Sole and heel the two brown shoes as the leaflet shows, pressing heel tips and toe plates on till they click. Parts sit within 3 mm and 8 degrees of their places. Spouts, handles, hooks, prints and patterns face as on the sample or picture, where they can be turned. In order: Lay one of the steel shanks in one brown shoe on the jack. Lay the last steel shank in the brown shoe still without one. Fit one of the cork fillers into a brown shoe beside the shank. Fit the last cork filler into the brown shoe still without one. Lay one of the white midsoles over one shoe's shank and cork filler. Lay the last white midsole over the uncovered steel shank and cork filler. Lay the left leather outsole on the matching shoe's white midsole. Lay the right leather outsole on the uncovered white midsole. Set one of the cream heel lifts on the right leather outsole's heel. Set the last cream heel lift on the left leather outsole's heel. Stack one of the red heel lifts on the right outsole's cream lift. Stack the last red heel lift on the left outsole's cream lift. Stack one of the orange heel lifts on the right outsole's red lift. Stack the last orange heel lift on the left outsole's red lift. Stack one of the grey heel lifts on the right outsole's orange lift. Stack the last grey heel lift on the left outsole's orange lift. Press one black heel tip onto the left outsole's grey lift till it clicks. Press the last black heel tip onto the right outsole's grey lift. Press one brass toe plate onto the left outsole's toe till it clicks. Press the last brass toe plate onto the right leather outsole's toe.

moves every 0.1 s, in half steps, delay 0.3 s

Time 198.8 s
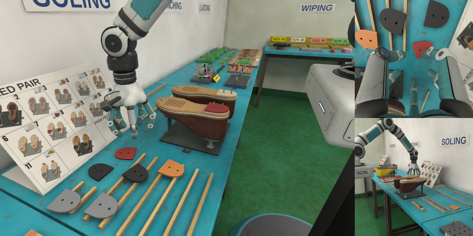C528 R464577379501600500470500595067t500459646i539487647m525533646r476534647l460487647e544447369

R493508500
hold
hold
hold
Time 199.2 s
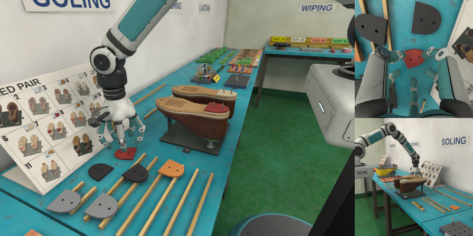C528 R456586379500600500472500596067t500459646i539487647m525533646r476534647l460487647e536458369

R503498502
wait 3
R502504501500502500500
R502512501
R503526502
R503536502
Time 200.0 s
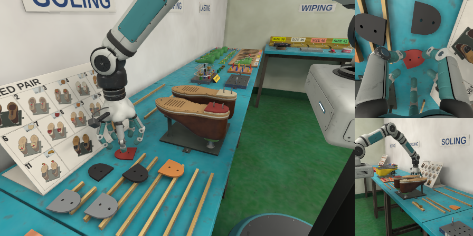C528 R456586379500600500472500596067t500459646i539487647m525533646r476534647l460487647e536459369

R504536501
R502526501
R504514501
R504506501
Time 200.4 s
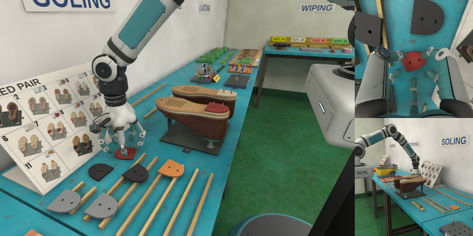C528 R457592379500600500473500596067t500459646i539487647m525533646r476534647l460487647e534462369

hold
hold
R502498501t500501500i498501500m499499500r501498500l502501500
Rt500504500i494502500m497496500r503495500l505502500
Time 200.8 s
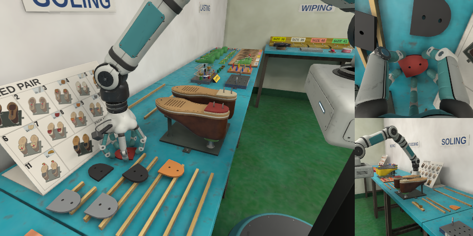C528 R457596379500600500473500596067t500459646i539487647m525533646r476534647l460487647e533465370

hold
Rt500504500i494502500r503495500l505502500
Rt500504500i499500499m497496500r502498499l501500499
Rt500504500r501500499
Rt500499500m499499500
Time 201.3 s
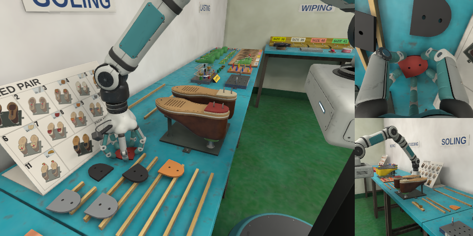C528 R457596379500600500473500596060t500462646i536489647m523531646r478531647l463488647e533465370

Rt500502499i493502498m498497498r504494498l507502498
Rt500504498i491503498m496495498r505493498l508502498
R502498501
Rt500503499
Rl505502499
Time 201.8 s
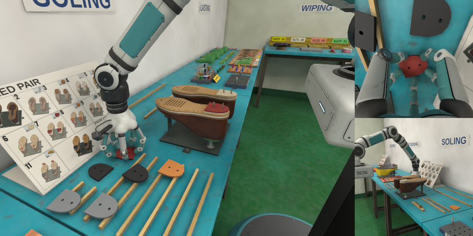C528 R457596379500600500473500596055t500464646i534489646m521529646r480528646l465489646e533465370

R503498500
hold
R503496500
hold
R502494501
R502490501
R502486501
R503486502
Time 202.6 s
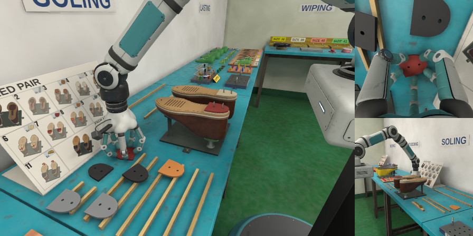C528 R457595379500600500473500596050t500467645i532489646m519526646r481527646l466489646e533465370

R503486502
hold
hold
hold
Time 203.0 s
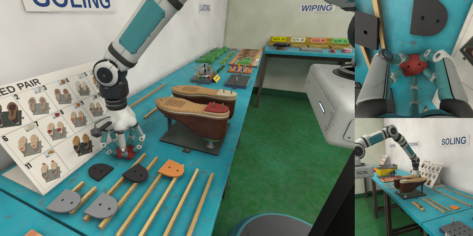C528 R457593379500600500473500596049t500467645i532489646m519526646r482527646l466489646e533463370

Rt500502500i496501499m499498499r502497499l505502499
hold
Rt500500502i501500502m500500502r499501502l499500502
Rt500501502i499500502m500499502r500499502l501500502
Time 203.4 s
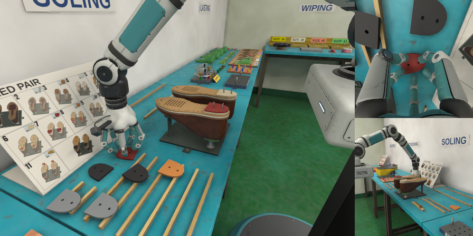C528 R457592379500600500473500596045t500467645i527491645m518525645r483524645l471490645e534463370

Rt500502501m499499502
Rt500505500i496501500m498497500r502497500l504501500
Rt500506500i495502500m497496500r503496500l505502500
Rt500505500m497496500l505502500
Rt500505500i496502500m497496500r503496500l505502500
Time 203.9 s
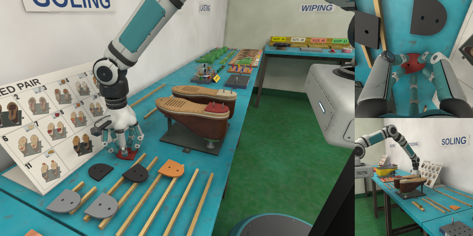C528 R457592379500600500473500596042t500470647i526491647m517524647r484523646l473491647e534463370

Rt500505500i495502500m497496500r503496500l505502500
R503498500t500505500i495501500m497496500r503496500l505502500
R503500500t500505500i495501500m497496500r503496500l505502500
Rt500505500i495502500m497496500r503496500l505502500
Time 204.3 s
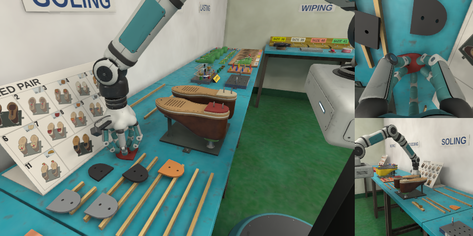C528 R457592379500600500473500596031t500477647i521493647m514519647r487519646l478493647e534463370

R502500501t500505500i495502500m497495500r503496500l505501500
Rt500505500i495502500m497495500r503496500l506501500
Rt500505500i494502500m496495500r503496500l506502500
Rt500505500i494502500m496495500r503496500l506502500
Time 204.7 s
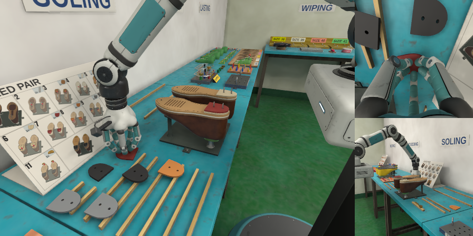C528 R457593379500600500473500596019t500483647i516495647m511515647r490514647l484495647e534463369

Rt500506499i494502499m496495499r503495499l506502499
Rt500506499i492502501m496494499r504495499l508502501
Rt500500499i495502501m497496500r501499499l506502501
Rt500496499i504499498m502502499r498502499l496499498
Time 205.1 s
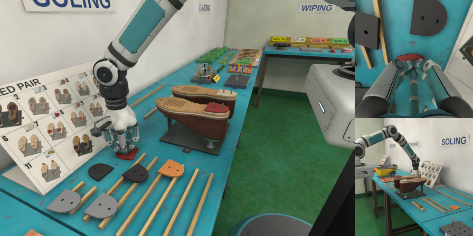C528 R457593379500600500473500596009t500488647i511497648m507510648r493510647l489497648e533463369

Rt500494498i508497496m504505497r496505498l489496498
Rt500491499i511497496m506508497r495507499l488496497
Rt500489500i513496499m507510499r494509500l488496498
Rt500489500i513496500m508510500r493510500l489497499
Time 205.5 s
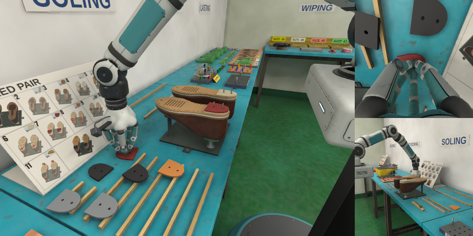C528 R457593379500600500473500596009t500487648i510497650m506510649r493510648l491497650e533463369

Rt500489500i512496500m508510500r493510500l489496499
Rt500489500i512496500m508510500r492510500l488496500
Rt500489500i512496500m507510500r493510500l488496500
Rt500490500i510497500m506509500r493509500l489497500
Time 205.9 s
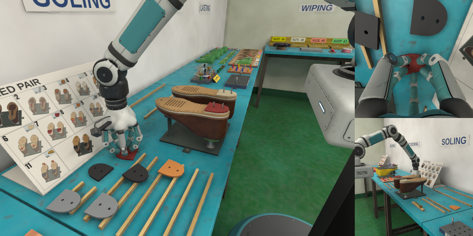C528 R457593379500600500473500596035t500474646i524492646m514520646r485520646l476492646e533463369

Ri507498500
hold
hold
hold
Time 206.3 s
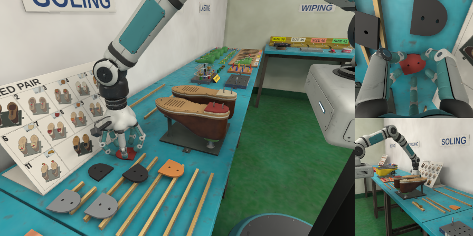C528 R457593379500600500473500596062t500461647i537488646m523531646r477531646l463488646e533463369

R503492500500504500500
R503488500500510500500
R502484501500526500500
R502482501500540500500
R502482501499554502500
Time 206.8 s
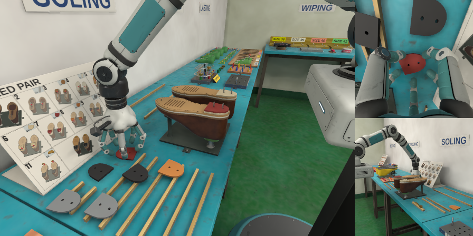C528 R457593379500600500474500596067t500459647i539487646m524533646r475533646l460487646e534463369

R502484501499564502500
R502488501500570500500
R502488501500572500500
R503488500500572500500
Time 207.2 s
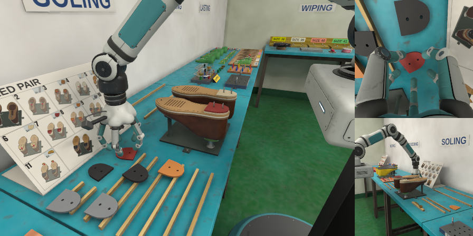C528 R457589379500600500507500600067t500459647i539487646m524533646r475534646l460487646e535461369

R503488500500570500500
R503490500500562500500
R500490500499554502500
R502492501499538502500
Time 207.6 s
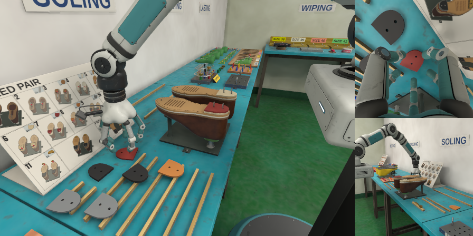C528 R457587379500600500557500582067t500459647i539487646m524533646r475534646l460487646e535460369

R502494501500522500500
hold
hold
hold
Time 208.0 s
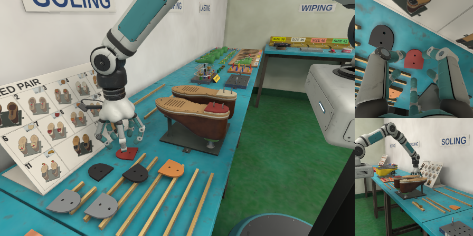C528 R456586379500600500581500558067t500459647i539487646m524533646r475534646l460487646e536459369

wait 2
R503506502500502500500
R506516502500506500500
R508528503500508500500
R508536503500510500500
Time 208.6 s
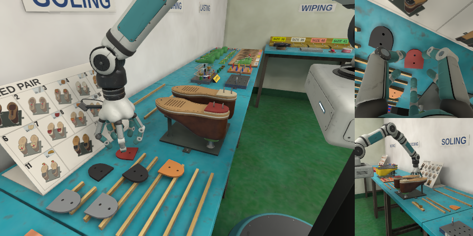C528 R456586379500600500583500556067t500459647i539487646m524533646r475534646l460487646e536459369

R506536502
R504526501499504502500
R504514501
R504506501
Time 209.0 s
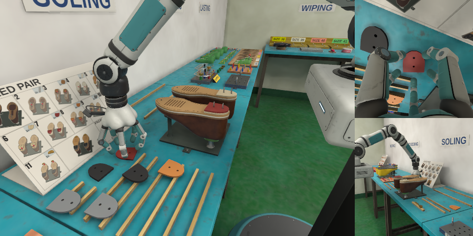C528 R457593379501600500586499551067t500459647i539487646m524533646r475534646l460487646e534462370

hold
hold
R502498501t500502500i499500500r501499500l501500500
Rt500505500i496501500m498497500r503497500l504501500
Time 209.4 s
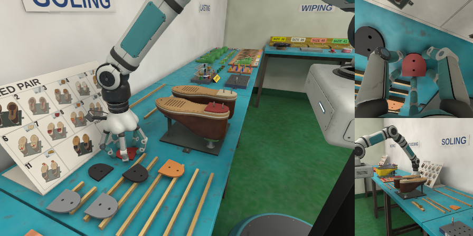C528 R458596379500600500586500550067t500459647i539487646m524533646r475534646l460487646e533464370

hold
Rt500505500i496501500r502497500l504501500
Rt500505500i496501500m498497500r502497500l504501500
Rt500499500i496501500r499500500l504501500
Ri500499500m500499500l504501500
Rt500499500i501500500m501501500l501500500
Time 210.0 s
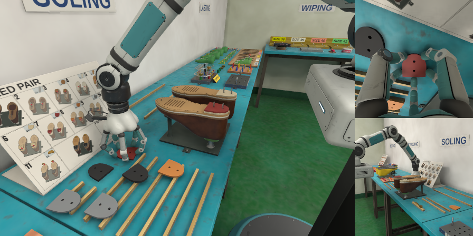C528 R458596379500600500586500550059t500464647i536489647m522531646r478531647l465489646e533464370

Rt500506499i495502498m498497499r503496499l504501499
Rt500507498i492503498m496495498r505494498l506502498
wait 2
Rt500503499
R503500500
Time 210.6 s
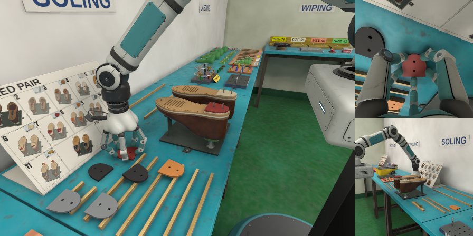C528 R457596379500600500586500550056t500466646i534489646m521529646r478530646l467489646e533464370

R503498500
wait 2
R502496501
R502494501
R502490501
R503486502
R503484502
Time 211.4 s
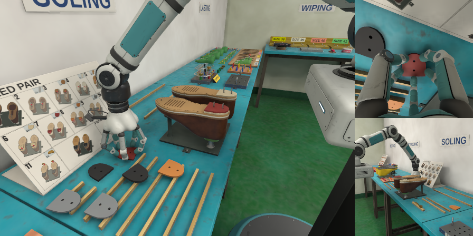C528 R458595379500600500586500550051t500469645i532490646m521528645r479528645l468489646e533464370

R503486500
R503492500
hold
hold
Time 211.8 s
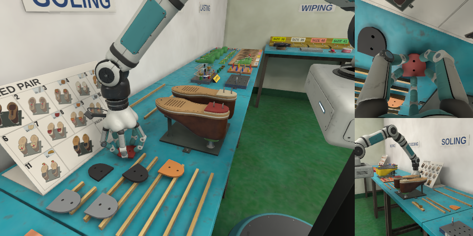C528 R457593379500600500586500551051t500469645i532490646m521528645r479529645l468489646e534463370

R505490503500498500500
R509482504500494500500
R517468507500488500500
R525452510500480500500
R536430515500470500500
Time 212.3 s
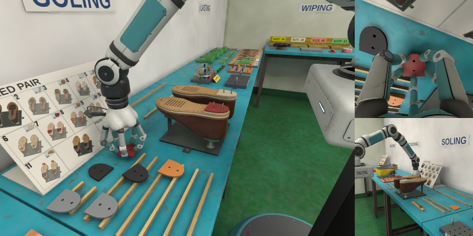C528 R458592379500600500586500551051t500469645i532490646m521528645r479529645l468489646e534462370

R543416518500462500500
R548404522500458500500
R551398524500454500500
R556402525500452500500
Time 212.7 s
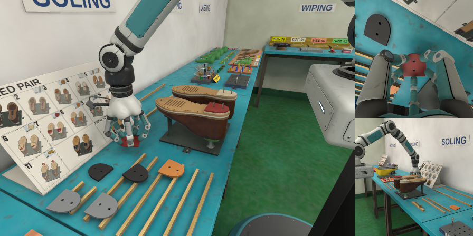C528 R461585381500600500580500560051t500469645i532490646m521528645r479529645l468489646e540453370

R556414525501450498500
R561430528501446498500
R565448529500442497500
R571466531498438499500
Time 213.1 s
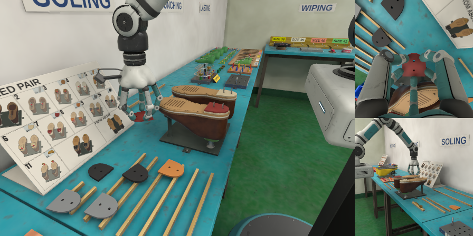C528 R471564385499600500556501583051t500469645i532490646m521528645r479529645l468489646e554437371

R575480533500434500500
R579490537501430498500
R579496537501428498500
R579498537500428500500
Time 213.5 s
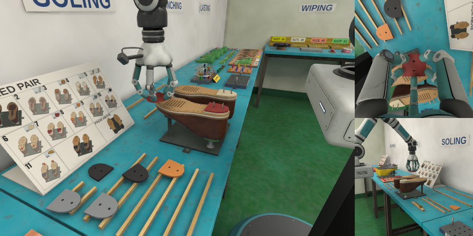C528 R486550392499600500512500599051t500469645i532490646m521528645r479529645l468489646e567428372

R581496535500428500500
R582496536501428498500
R579498537501428498500
R579498537500426500500
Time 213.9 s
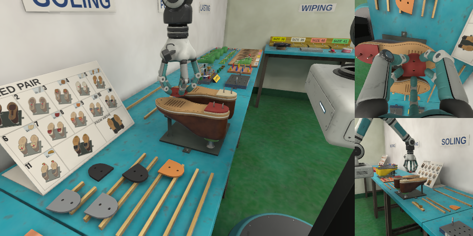C528 R503549399499600500461500592051t500469645i532490646m521528645r479529645l468489646e578422372

R581498535500426500500
R581498535501428498500
R579498537501430498500
R575500533501432498500
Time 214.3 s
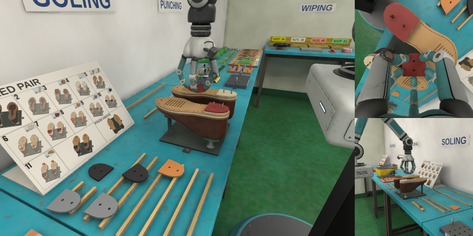C528 R518549406499600500424500565051t500469645i532490646m521528645r479529645l468489646e588419372

R568502529501438498500
R556502525501450498500
R542500520500462500500
R526500511500476500500
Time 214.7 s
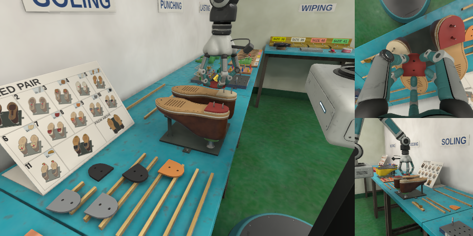C528 R536549414500600500401500511051t500469645i532490646m521528645r479528645l468489646e597417371

R515500506501486498500
R508500503
hold
hold
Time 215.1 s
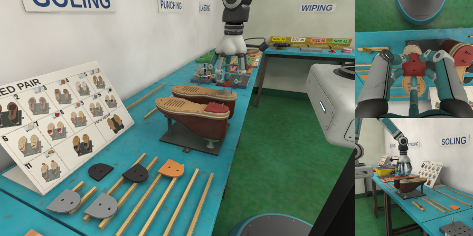C528 R545549418500600499401499483051t500469645i532490646m521528645r479528645l468489646e600416370

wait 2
R502502501
R502508501
R500512500
R500514500
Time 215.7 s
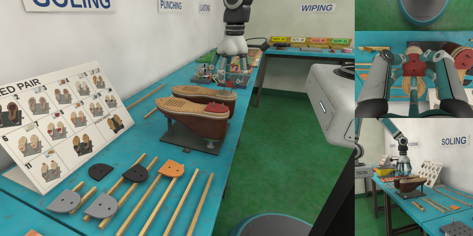C528 R546550419500600500402500479051t500469645i532490646m521528645r479528645l468489646e601416370

R502518501499498502500
R502520501
R502522501
R503520500
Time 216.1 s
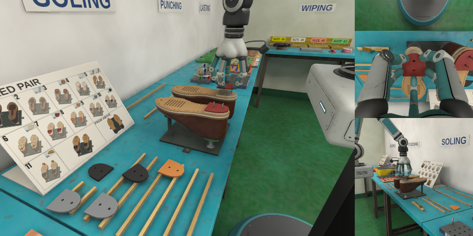C528 R546552419500600500402500479051t500469645i532490646m521528645r479528645l468489646e599416372

R503514500
R503506500
hold
hold
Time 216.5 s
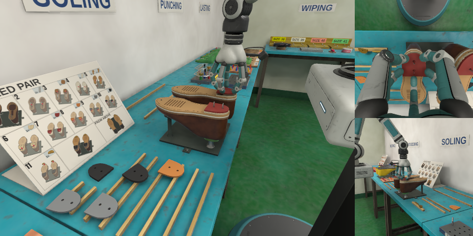C528 R546557419500600499402500479051t500469645i532490646m521528645r479528645l468489646e596417374

Rt500500501i497501499l503502499
Rt500496501i501500500m500501500r500500501l499500500
Rt500492501i505498500m502503501r498503501l495499500
Rt500491501i506498501m503504501r497504501l494499501
Rt500493501i506498501r497505501
hold
